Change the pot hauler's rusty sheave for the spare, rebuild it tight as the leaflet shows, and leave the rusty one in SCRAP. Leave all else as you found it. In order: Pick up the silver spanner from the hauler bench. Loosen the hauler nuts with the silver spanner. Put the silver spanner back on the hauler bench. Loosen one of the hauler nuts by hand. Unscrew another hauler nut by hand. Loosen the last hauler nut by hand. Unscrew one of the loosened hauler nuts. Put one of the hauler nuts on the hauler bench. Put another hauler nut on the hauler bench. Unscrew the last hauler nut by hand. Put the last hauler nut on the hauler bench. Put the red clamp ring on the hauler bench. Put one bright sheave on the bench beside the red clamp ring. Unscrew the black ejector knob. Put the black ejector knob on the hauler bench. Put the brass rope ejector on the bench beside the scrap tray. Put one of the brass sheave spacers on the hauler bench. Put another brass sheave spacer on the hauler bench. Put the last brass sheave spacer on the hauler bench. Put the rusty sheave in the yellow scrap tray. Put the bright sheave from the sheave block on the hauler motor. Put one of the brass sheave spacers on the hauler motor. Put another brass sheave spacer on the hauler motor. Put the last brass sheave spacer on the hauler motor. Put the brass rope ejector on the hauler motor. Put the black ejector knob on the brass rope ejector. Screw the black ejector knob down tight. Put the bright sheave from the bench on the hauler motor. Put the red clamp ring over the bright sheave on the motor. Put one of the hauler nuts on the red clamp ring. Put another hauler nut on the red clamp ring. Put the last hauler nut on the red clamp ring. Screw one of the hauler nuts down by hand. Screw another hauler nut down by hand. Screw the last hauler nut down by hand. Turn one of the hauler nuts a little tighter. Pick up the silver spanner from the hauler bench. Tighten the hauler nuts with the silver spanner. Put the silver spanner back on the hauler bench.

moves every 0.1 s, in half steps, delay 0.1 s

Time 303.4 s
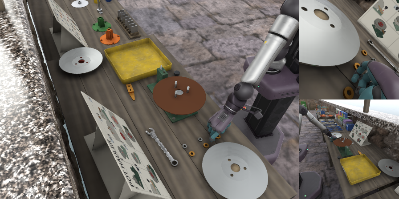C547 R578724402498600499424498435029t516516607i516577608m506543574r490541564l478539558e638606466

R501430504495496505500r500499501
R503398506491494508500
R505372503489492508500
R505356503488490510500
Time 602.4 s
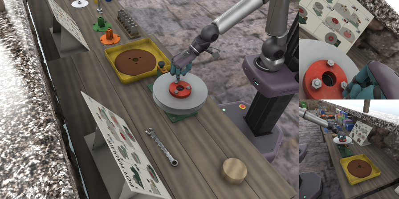C547 R535686457486599493412484456000t521544580i518546624m506543574r490540566l478539560e636596507

R495498458i500501500
R493498457
R487494472i499504502
R491476483i499504502
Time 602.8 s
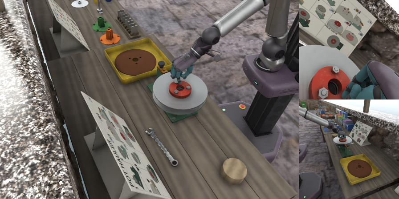C547 R535686450486599493412484455000t521544580i518546623m506543574r490540566l478539560e634597504

R495454495502500498500i500499500
R497440507506500489500i500500501
R496438513511500482500
R494450515512500478500
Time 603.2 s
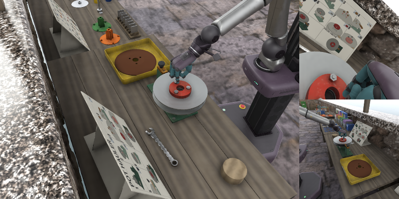C547 R533681449487599494412486455000t521544580i517547624m506543574r490540566l478539560e635597504

R496462515511500480500
R498476513
R501486508503500491500
hold
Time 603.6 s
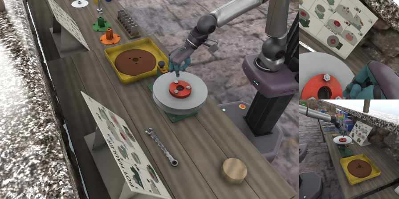C547 R533674451498600500411498455000t521544580i517547624m506543574r490540566l478539560e634597504

hold
hold
hold
Rt500500502i499504501
Rt499499515i498518504
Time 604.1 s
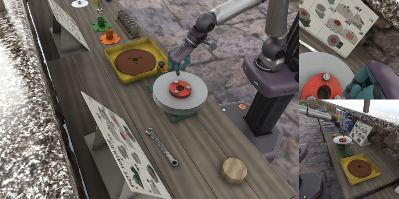C547 R533674452500600500411500455000t521544581i517547624m506543574r490540566l478539560e633597504

Rt497483537i497539504
Rt495455541i498551500
Rt496449526i500542496l501500500
Rt498463506
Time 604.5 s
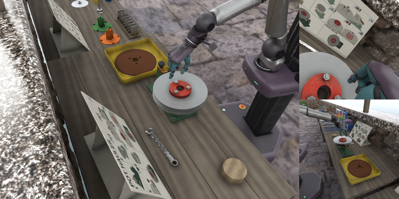C547 R533674451500600500411500455049t516506626i515597626m506543574r490540566l478539560e633597504

Rt499482497
hold
hold
hold
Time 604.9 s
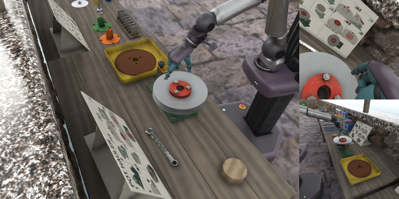C547 R533674451500600500411500455071t515488623i515606624m506543574r490540566l479539560e633597504

R500478502t500515502i500485502
R499458496t500517499i500482498
R493448471500498502500t500515496i500485495
R486454440t499511490i500487483
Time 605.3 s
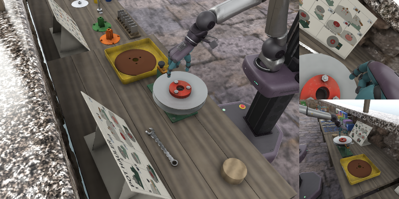C547 R533670451500600500411500455048t515503623i516589624m506543574r490540566l479539560e634597504

R474470407498496502500t500511485i500489486
R466484384498496502500t501512487i501490490
R464494372497496505500t502513492i502490497
R463498366499496504500t501507497i501497499
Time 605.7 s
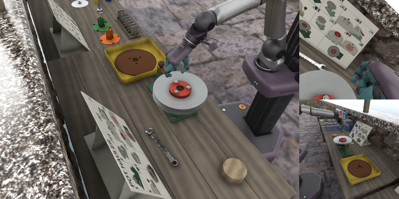C547 R528666437499600500412499453026t516517608i516575608m506543574r490540566l479539560e629600499

R464498364497496505500t500507498i501493498m500500498r500500499l500501498
R462498364t499500500i500498500m501500500r501500500l500500499
R462498364497496505500t500500501
R463500366t501500501i500500501m500500501l501500501
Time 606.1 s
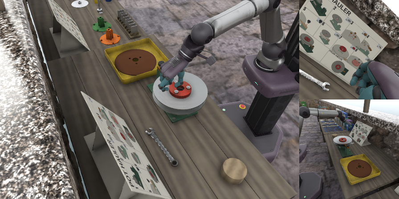C547 R522666416497600499413497452017t516524606i517568607m506543574r490540566l478539559e618607488

R465516370497494505500t501510497i502490496m500500498r500500498l501500499
R467536380t500501499i500499500m499500500r499500500l500500501
R476572409497494505500t500499500i499503501
R484602440m500500501r500500501l500500501
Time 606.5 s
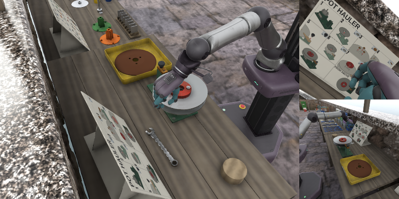C547 R516669396495600498414495449011t517528605i518565606m506543573r490540565l479539559e609620474

R493624471497494505500
R498634488e483522495
R502640498497496505500
R502640502496496503500
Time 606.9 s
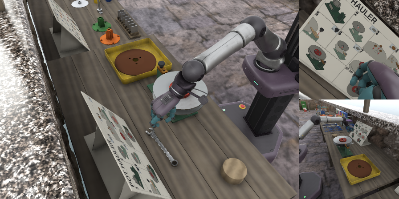C547 R514690390494600496416493447016t517525606i517569608m506543574r490540566l479539560e604628469

R503634504498496502500
R503620504498496502500
R503600504
R502574502498498502500
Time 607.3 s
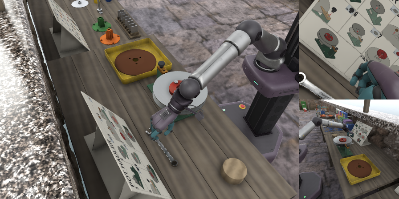C547 R514708390493600496417491445016t517525606i517569608m506543574r490540566l479539560e602631468

R502546502498498502500
hold
hold
hold
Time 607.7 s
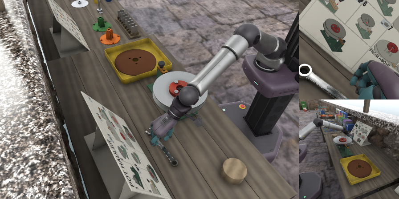C547 R514716390492600495417490445016t517525606i517569608m506543574r490540566l479539560e601634466

hold
R500514502500504500500
R500528500500506500500
R502536500500506500500
R502534500
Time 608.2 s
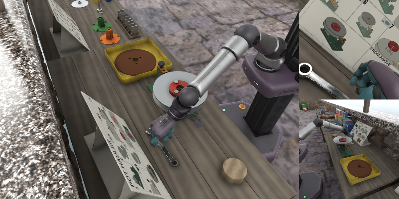C547 R514719390492600495416490446016t517525606i517569608m506543574r490540566l479539560e601636464

R502528502
R502524502500502500500
R502514502
hold
